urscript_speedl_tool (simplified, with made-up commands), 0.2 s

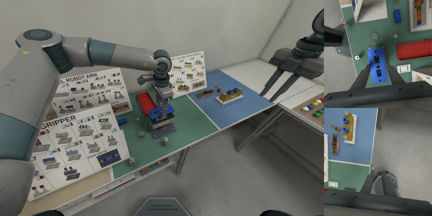R 438 307 363, 0 100 0, 42 0 -91, 28. L -4 445 413, -1 100 0, -42 0 91, 58. Base. Head 0 46. Camera 613, 0 72 69, 100 0 0

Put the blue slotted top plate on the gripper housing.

right: speedl(in_tool([0.000, 0.000, 0.000, 0.00, 0.00, 0.00]), a=5)
right: rq_move(198)
left: speedl(in_tool([-0.001, 0.000, 0.003, 0.00, 0.00, 0.00]), a=5)
left: rq_move(160)
set_base([0.000, 0.000, 0.00])
set_head([0.00, 0.00])
